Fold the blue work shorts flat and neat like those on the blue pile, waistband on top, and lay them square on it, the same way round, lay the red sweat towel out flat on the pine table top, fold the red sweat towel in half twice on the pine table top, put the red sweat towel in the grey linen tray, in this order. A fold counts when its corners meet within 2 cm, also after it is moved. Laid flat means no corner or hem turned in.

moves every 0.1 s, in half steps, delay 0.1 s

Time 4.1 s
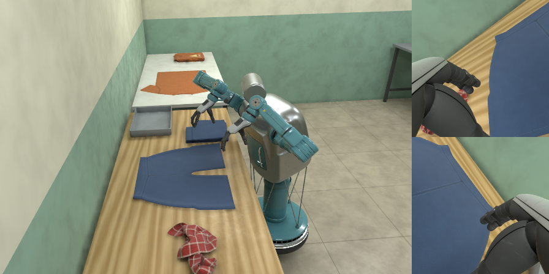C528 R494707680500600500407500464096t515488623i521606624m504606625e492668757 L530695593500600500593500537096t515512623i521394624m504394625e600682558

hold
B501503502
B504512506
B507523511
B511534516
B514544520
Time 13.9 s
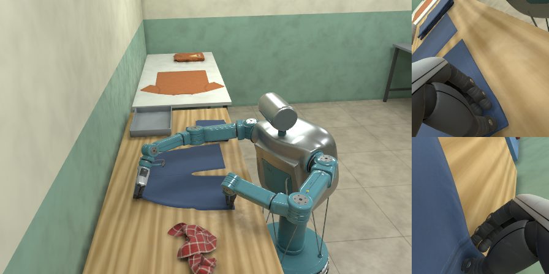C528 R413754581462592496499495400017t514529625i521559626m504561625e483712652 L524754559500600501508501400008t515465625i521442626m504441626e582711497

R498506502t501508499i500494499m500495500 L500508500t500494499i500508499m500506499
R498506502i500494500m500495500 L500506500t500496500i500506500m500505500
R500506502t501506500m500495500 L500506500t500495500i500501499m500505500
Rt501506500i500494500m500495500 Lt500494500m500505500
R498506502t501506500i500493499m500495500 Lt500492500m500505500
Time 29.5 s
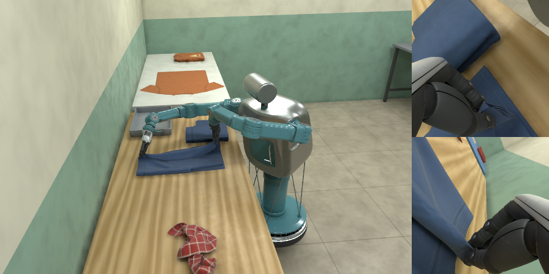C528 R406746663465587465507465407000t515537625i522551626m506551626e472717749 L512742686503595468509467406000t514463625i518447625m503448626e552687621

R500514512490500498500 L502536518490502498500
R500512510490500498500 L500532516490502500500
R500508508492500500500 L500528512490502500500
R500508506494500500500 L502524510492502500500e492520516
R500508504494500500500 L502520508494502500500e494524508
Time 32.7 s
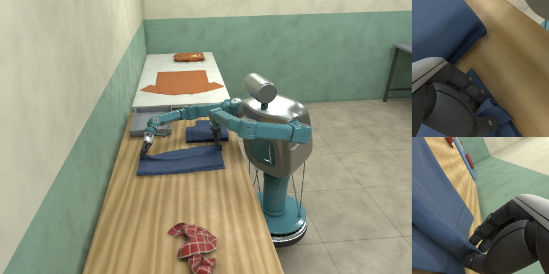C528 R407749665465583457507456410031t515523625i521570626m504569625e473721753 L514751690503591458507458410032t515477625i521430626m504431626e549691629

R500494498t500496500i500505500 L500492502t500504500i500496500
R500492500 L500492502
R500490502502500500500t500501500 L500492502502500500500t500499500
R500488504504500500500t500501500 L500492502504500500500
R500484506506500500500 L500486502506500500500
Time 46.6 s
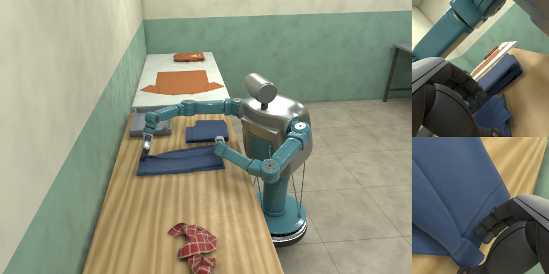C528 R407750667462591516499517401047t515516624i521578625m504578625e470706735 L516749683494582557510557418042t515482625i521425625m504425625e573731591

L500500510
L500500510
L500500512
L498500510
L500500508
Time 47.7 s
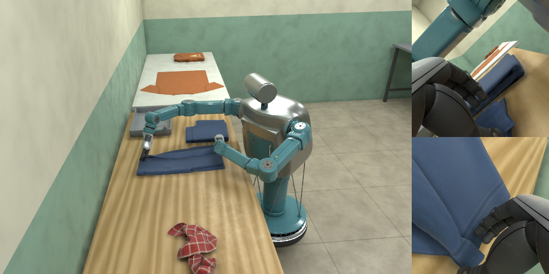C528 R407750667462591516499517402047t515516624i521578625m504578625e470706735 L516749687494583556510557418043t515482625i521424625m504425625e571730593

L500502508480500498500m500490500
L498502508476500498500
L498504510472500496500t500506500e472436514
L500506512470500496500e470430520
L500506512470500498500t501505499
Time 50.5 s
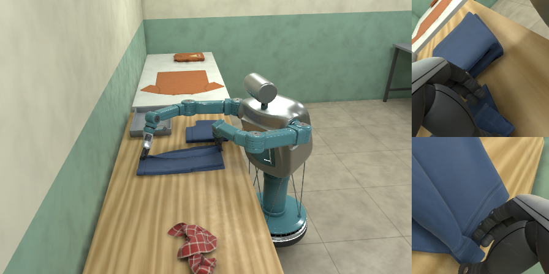C528 R407750668462592514499514401033t516522624i521570625m504570625e470707737 L516752693499600505511505401052t516489625i521422625m504421625e556699608

R502498502494500500500t500504500i500495500m500495500 L500500508t499496500i500505500m500505500
R500496504492500500500t500504500i500495500m500495500 L500500506t500496500i500505500m500505500
R500496504492500500500t499505500i500495500m500495500 L500500506t500495500i500505500m500505500
R500498504492500500500t499505500i500495500m500495500 L500500506t500495500i500505500m500505500
R500498502492500500500t500505500i500495500m500495500 L500500506t500495500i500505500m500505500
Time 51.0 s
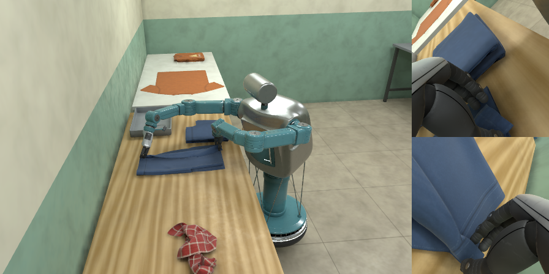C528 R407749669463592508499508400019t515528625i521562625m504563625e471708741 L515752695499600505511505401039t515483625i521429625m504429625e555699609

R498498502492500500500t500505500i500495500m500495500 L500500506t500495500i500505500m500505500
R500498504494500500500t500505500i500495500m500495500 L500500508t500494500i500505500m500505500
R500496504494500500500t500505500i500494500m500495500 L500500508t500494500i500505500m500505500
R500496502492500500500t500505500i500494500m500495500 L500500506t500494500i500505500m500505500
Rt500505500i500494500m500495500 L500500506t500494500i500505500m500505500e496510504
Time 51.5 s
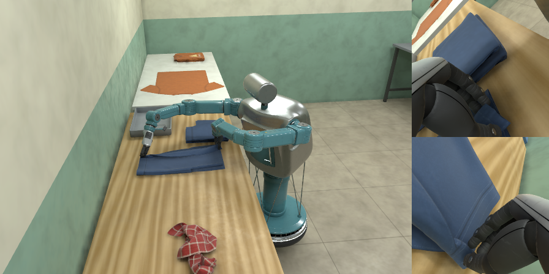C528 R407749669463593502499501400004t515536625i521555626m504555625e471709744 L515752697499600505511505401024t515475625i521437625m504437625e554699610

Rt500505500i500494499m500495500 L500500506t500493500i500505500m500505500e496516504
Rt500505500i500494499m500495500 L498500506t500493500i500505500m500505500e496516504
Rt500507500m500495500 L500500506t500493499i500506500m500505500e496512506
L500500506t500493499i500506500m500505500
Rt500506499i500499500m500499499 L500500506t500493500i500506500m500505500
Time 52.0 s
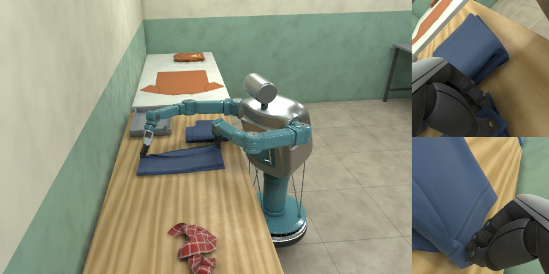C528 R407748669463593500499500400000t515540626i522550625m504548626e471709745 L515752698499600505511505401008t515467625i521444626m504444626e554702611

Rt502514494i499491497m501495497 Lt500494500i500507499m500506500
Rt503527489i497482492m501491495 Lt500493499i500507498m500506499
Rt504533484i496477488m501488493 Lt500494499i500505499
Rt504532485m501489494 L500502502t502483495i499511496m500505497
Ri496479489 Lt503472489i498517492m500508495
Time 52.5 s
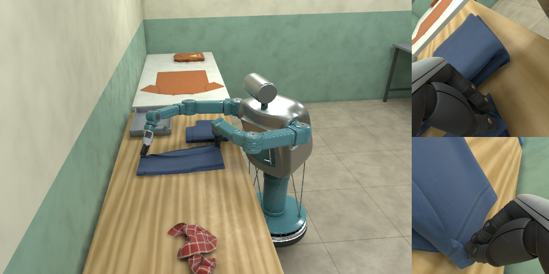C528 R407749669463593500499500400000t514546624i522548625m504547625e471709745 L515752699499600505511505401002t515466626i521449626m504449626e553702612

Lt504464483i497521489m501511493
Lm501511494
Lt504465484
hold
hold
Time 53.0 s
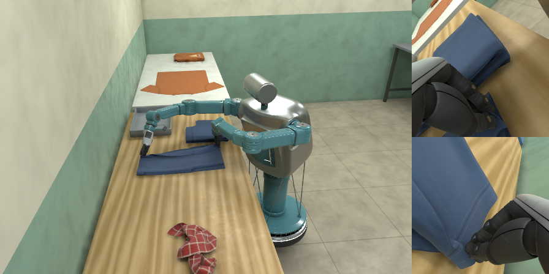C528 R407749669463593500499500400000t513547624i522549625m503547625e471709745 L515752699499600505511505401000t515464625i522451625m503450625e553702612

R498498502500498496500m502490494
R498494504500496492500t504518492i498489495m501498497
R498492504500496492500t503494499i500509501m500513500
R496494504500496492500t503480501i500521501m500525501
R496498502500494490500t502475501i500521500
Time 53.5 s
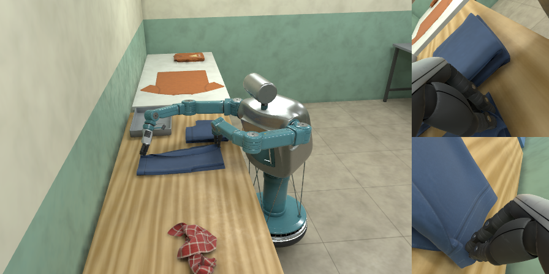C528 R406747670467595500501500400000t514545623i522554626m503554625e471708742 L515752699499600505511505401000t515464625i522451625m503450625e553702612

R498500502500494490500t500477501i499517500m501513500
R498500502500498492500i499509499m501507499
R496500502500500492500
R496502500500500490500
R498504498500500492500 L500502500
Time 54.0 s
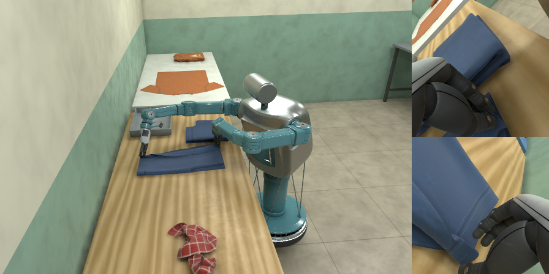C528 R406748670476597499504500400041t515519625i521574625m504574625e470708735 L515752699499600505511505401000t515464625i522451625m503450625e553702612

R500506500502500496500
R500508502
R500512500
R500514500
R500512500
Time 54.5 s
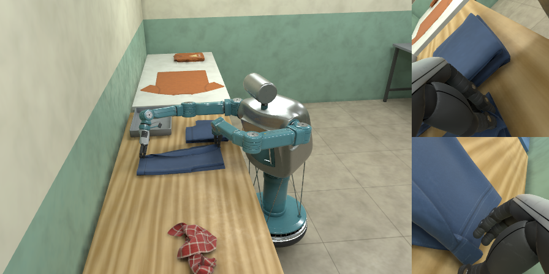C528 R406750670479598500504500400041t515519625i521575625m504575625e470709734 L515752699499600505511505401000t515464625i522451625m503450625e553702612

R498510500
R498508500
hold
R500502500
hold
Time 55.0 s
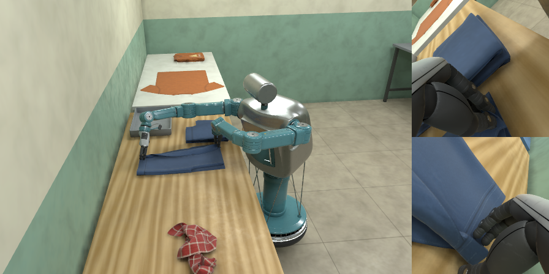C528 R406752670479598499504500400041t515519625i521575625m504575625e470710734 L515752699499600505511505401000t515464625i522451625m503450625e553702612

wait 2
Rt500507500i500496500m500495500
hold
Rt500507500i500496500m500495500
Rt500506500i500496500m500495500
Rt500505500i500496500m500495500
Rt500505500i500495500m500495500
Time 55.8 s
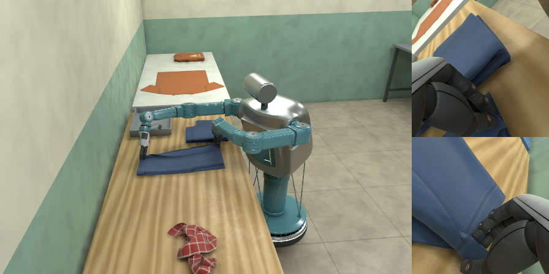C528 R406752670479598500504500400026t515527625i521569625m504568625e470710734 L515752699499600505511505401000t515464625i522451625m503450625e553702612

Rt500505500i500495500m500495500
Rt500505500i500495500m500495500
Rt500505500i500495500m500495500
Rt500505500i500495500m500495500
Rt500505500i500495500m500495500
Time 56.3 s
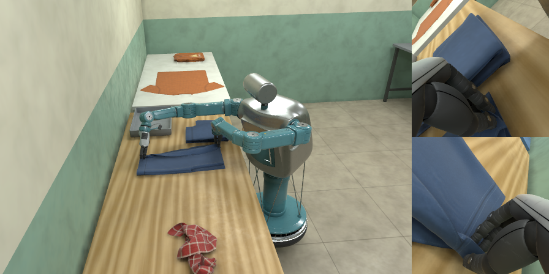C528 R406752670479598500504500400012t515535625i521562625m504560625e470710734 L515752699499600505511505401000t515464625i522451625m503450625e553702612

Rt500506500i500495500m500495500
Rt500506500i500494500m500495500
Rt500507500i500494500m500495500
Rt500507499i500494499m500494499
Rt500507499i500493499m500493499
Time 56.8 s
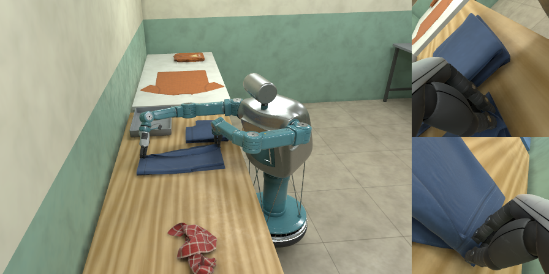C528 R406752670479598500504500400000t515540626i521556626m504554626e470710734 L515752699499600505511505401000t515464625i522451625m503450625e553702612

Rt500503498i500492498m500493499
Rt500510497m501495498
Rt501524492i498485495m501491496
Rt503536486i497479491m501489494
Rt503538483i497476489m501487493
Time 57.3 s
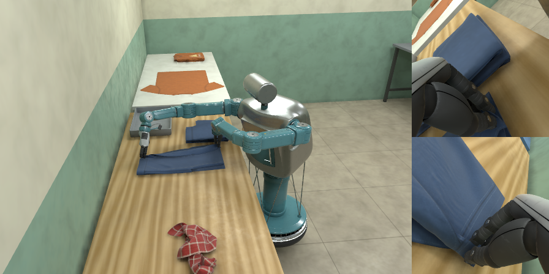C528 R406752670479598499504500400000t515540626i521553627m503551626e471710734 L515752699499600505511505401000t515464625i522451625m503450625e553702612

hold
R500502502
hold
hold
hold
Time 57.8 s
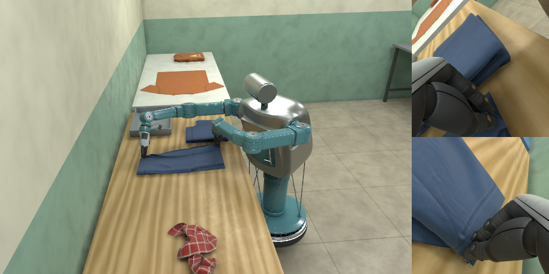C528 R406752671479598499504500400000t518542626i523554627m508550626e470710734 L515752699499600505511505401000t515464625i522451625m503450625e553702612

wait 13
R500496496498500500500 L500492494498500500500
R502488492496500502500 L500482488
R502484490 L502474482496500500500
R500482488498500502500 L500468478496500500500
R502480484496500504500 L500464474496500498500
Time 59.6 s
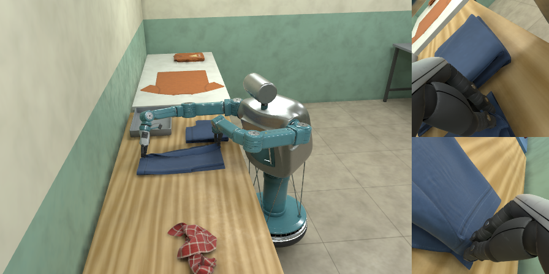C528 R406749668478597497504498400000t518542626i523554627m508550626e470709734 L515746695499600502511502401000t514461625i522451625m503452624e555699610

R502478482496500504500 L500460472496500498500
R502474482496500504500 L500458468
R502472478494500504500 L500456462498500500500e516472480
R502470472494502506500 L503452458e520464478
R504468468494502506500 L503450456e522470476
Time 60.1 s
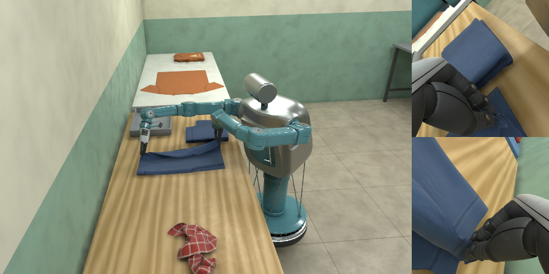C528 R407742663473596493504494400000t519542626i523554627m508550626e471707733 L515735686500600500511500401000t514461625i522451625m503452624e559692605

R504466466494500504500 L503448450500502500500e522478474
R502466464494502504500e502482482 L503448446
R502466462494502504500e504480480 L503448444
R505464460492502506500 L505450444
R505468460494502506500 L503454444498502500500
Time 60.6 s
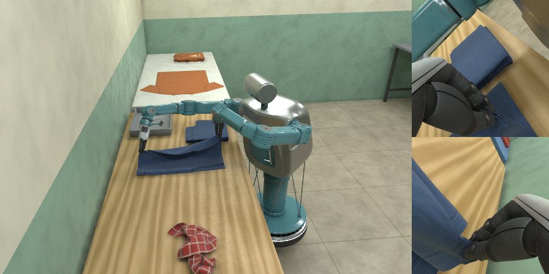C528 R408732652469594487503488401000t519542626i523554627m508550626e471702728 L516720671500600500510500401000t514461625i522451625m503452624e565687598

R504472462494502504500 L503456444
R502474464494502504500 L503460446500502498500
R502476464494502504500 L503462448
R502478464496502504500 L503466450
R502480466496502504500 L503468452
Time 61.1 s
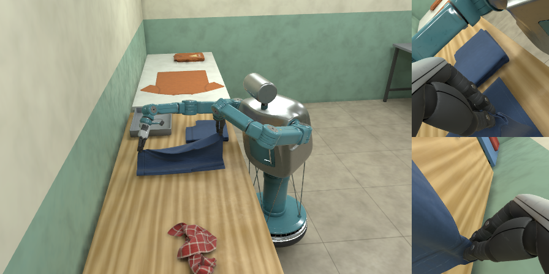C528 R408726642465592484502483401000t519541626i523554627m508549626e473699720 L517710657500600500509500400000t514461625i522451625m503452624e570685593

R504480468 L503472454498502500500
R502484470496502502500 L503474458e512486494
R502486472496502502500 L502478462e516486492
R502488476496500502500t500537483 L502480466
R502490478498500502500 L500484472
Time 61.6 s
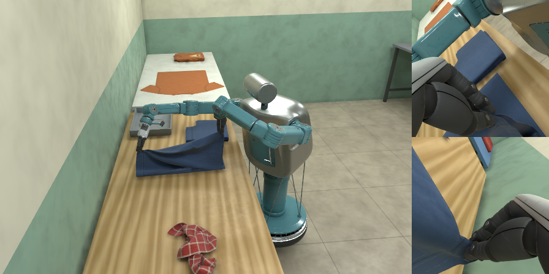C528 R409721634464591481501480402000t519541626i523554627m508549626e475697713 L518703645500600500508500400000t514461625i522451625m503452624e574682591

R500492482498502502500 L500486476
R500496490 L502492486
hold
L500500500
hold
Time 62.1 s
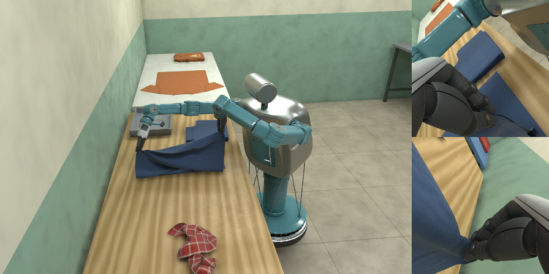C528 R409720632463591480500479402000t519541626i523554627m508550626e476696710 L518701642500600500508500400000t514461625i522451625m503452624e574682591

hold
hold
hold
L498500498
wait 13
R500496498498500500500 L502494498
R502490494 L502490496
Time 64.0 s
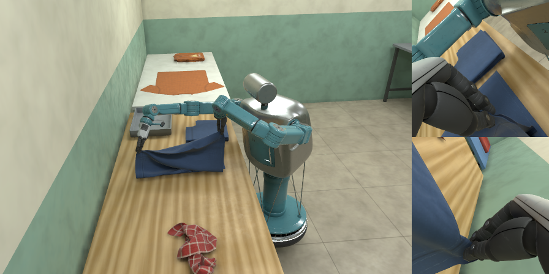C528 R409720632463591480500479402000t519541626i523554627m508550626e476696710 L518701642501600500508500400000t514461625i522451625m503452624e574682591

R502486492496502502500 L500484492
R500484492494502502500 L500482492
R500486492492502502500 L500480492
R502484488492504504500 L502478490
R502484490494504504500 L502478490
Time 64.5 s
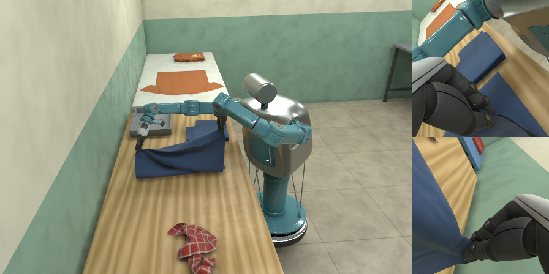C528 R409716629461589476499474404000t519541626i523554627m508549626e476696712 L518697640501600500508500400000t514461625i522451625m503452624e574680592

R500484492494502502500 L500480492
R500486494494502500500 L500484494
R500490494496502502500 L500488496
L500492496
hold
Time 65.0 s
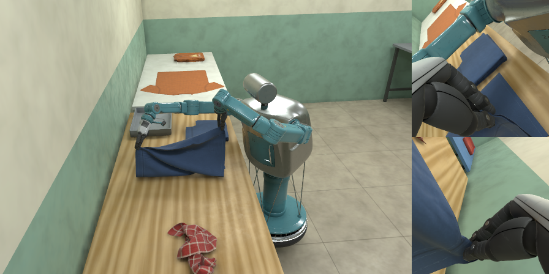C528 R410713627458587473498469405000t519541626i522554627m508549626e476696712 L518692638501600500508500400000t514461625i522451625m503452624e574678593

hold
R500500500t500537483
hold
hold
hold
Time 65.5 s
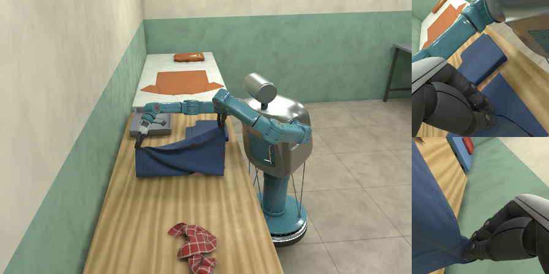C528 R409713627458587473498469405000t519542626i522554627m508549626e476696712 L518692637500600500508500400000t514461625i522451625m503452624e574678593

hold
hold
hold
hold
hold
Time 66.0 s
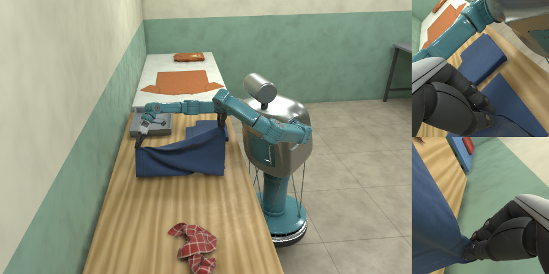C528 R410713627458587473498469405000t519542626i522554627m508550626e476696712 L518692638500600500508500400000t514461625i522451625m503452624e574678593

hold
hold
hold
hold
hold
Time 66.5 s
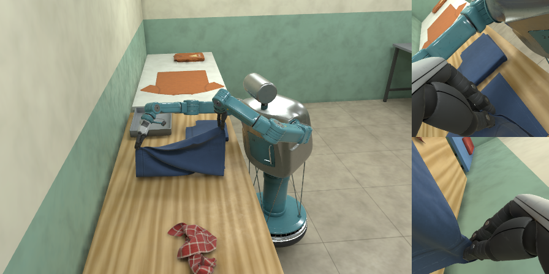C528 R409713627458587473498469405000t519542626i522554627m508550626e476696712 L518692637500600500508500400000t514461625i522451625m503452624e574678593

hold
hold
hold
hold
hold
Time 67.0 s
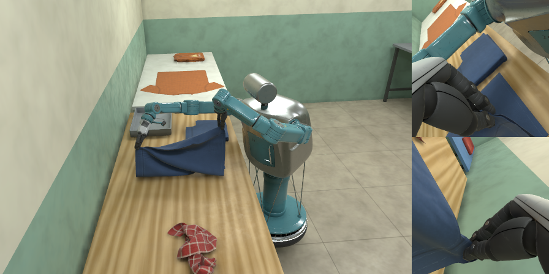C528 R409713627458587473498469405000t519542626i522554627m508550626e476696712 L518692637500600500508500400000t514461625i522451625m503452624e574678593

hold
hold
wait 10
R498502504498500500500 L502500510
R496506510 L504502518
R494510514498500500500 L504504524498500500500
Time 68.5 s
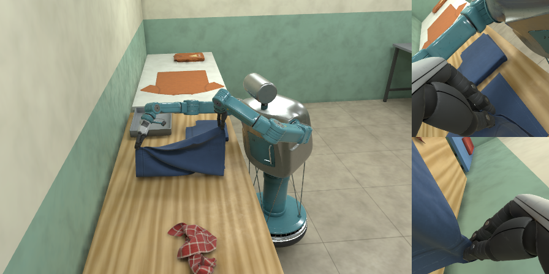C528 R409713627458587473498469405000t519541626i522554627m508550626e475697713 L518692639500600500508500400000t514461625i522451625m503452624e574678593

R494512514498498500500 L504504528496500500500e500488508
R494514516496498500500 L504508532496500500500
R494516518496498500500 L504512534494500500500
R494518518496498500500 L500516534494500500500
R496520518496498500500 L500516536494500500500
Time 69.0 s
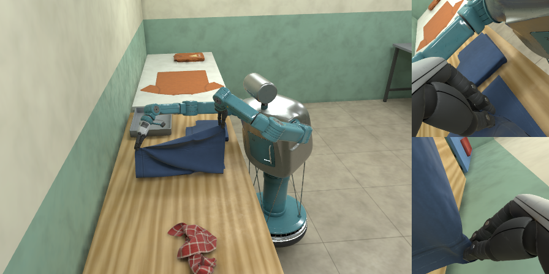C528 R408717632459586470499466406000t519541626i522554627m508550626e473701719 L519695647501600495508495400000t514461625i522451625m503452624e573676595

R496524520496498500500e492514532 L500522538494500500500
R498524520494498498500 L500528538492500500500
R498526520494498498500 L498534538492500500500
R498528518494496498500 L498538538492500500500
R498526518494496498500 L498544536492500500500e486502514
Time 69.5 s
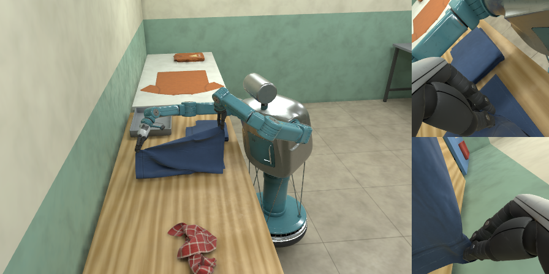C528 R407723637460585465500462408000t519541626i522554627m508550626e471706727 L518702657501599488508488401000t514461625i522451625m503452624e569677599

R496528518494496498500 L498548534492500500500e486500514
R498526516 L500548532492500500500
R498526514496498498500 L500548530492502500500
R498522512494498498500 L498546524492500500500
R500522510494496498500 L498542522494500500500
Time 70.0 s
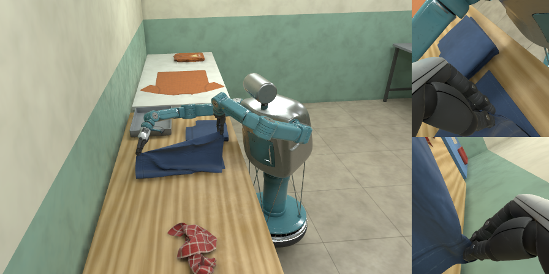C528 R406730641463584460502457410000t519541626i522553627m508550626e471712732 L518715665501598480507480402000t514461625i522451625m503452624e565679603

R500518508 L500538518494500500500
R498516506498498500500 L500532516494500500500
R500510504 L500518510
hold
hold
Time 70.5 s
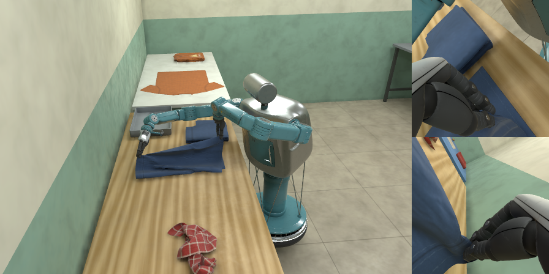C528 R406735642464583457504455411000t519541626i522553627m508549626e471715734 L517723669502597476507476403000t514461625i522451625m503452624e563680605

hold
hold
hold
B499498500
B493489500
B485479500
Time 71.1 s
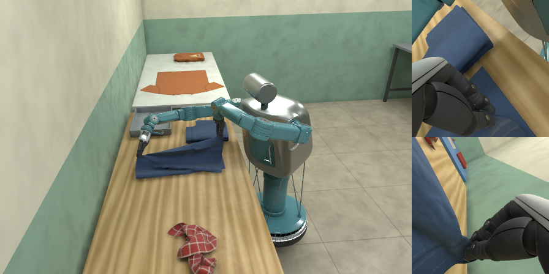C528 R406735644464583457504455411000t519541626i522553627m508549626e471715736 L517723670502597476508476403000t514461625i522451625m503452624e562680607

B481474500
R500498504498500500500 B485479500
B493490500
hold
hold
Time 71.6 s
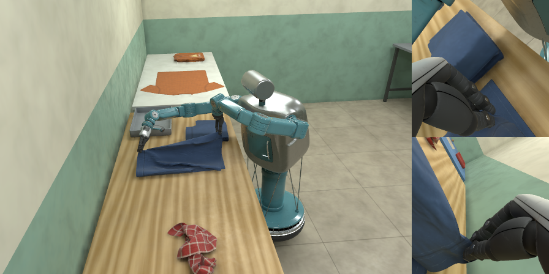C528 R405735655464582456504454411000t519541626i522553627m508549626e470715746 L517723682502597476507476403000t514461625i522451625m503452624e562680618

hold
hold
hold
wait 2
R500504502498500500500 L500508506498500500500
R500510506 L500518512494500500500
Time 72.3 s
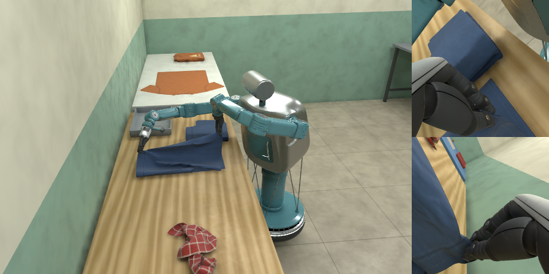C528 R406734655464582456504454411000t519541626i522553627m508549626e470715746 L517723681502597476508476403000t514461625i522451625m503452624e562681618

R498516510496500500500 L500526520492500500500
R498518510494500500500 L500528522492500500500
R498518510494498500500 L500534524490500498500
R498520510494498500500 L500538526490500498500
R498522512494498498500 L500540530490500500500
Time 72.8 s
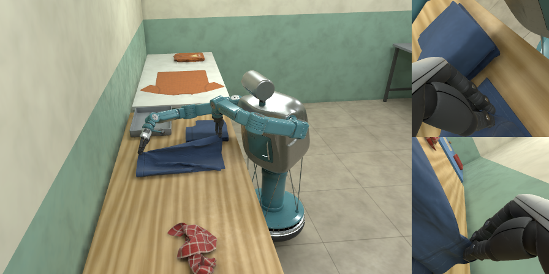C528 R405739657465580452505450413000t519541626i522553627m508549626e471720749 L517731687503595468507468406000t514461625i522451625m503452624e557682624

R498524512494498500500 L500542530488500500500e484498538
R500524512494500500500 L498542532488500500500
R500522512494500500500 L498542532488500500500
R498520510494498500500 L498542530490500500500
R498520510494498500500 L498540526490500500500e482522536
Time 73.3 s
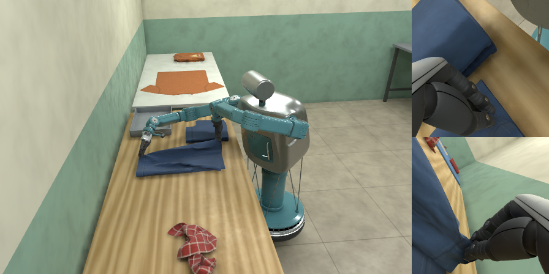C528 R405745660466578447505446416000t519541626i522553627m508549626e472725752 L516742695503591458507458410000t514461625i522451625m503452624e552683635

R498520508494498500500 L500534524490500500500e482530532
R498516508494500500500 L500530524492500500500e484534528
R500514506496500500500 L500526520494500500500e486532524
R500510504496498500500 L500520516496500500500e490522520
R498506502 L502510508e496510508
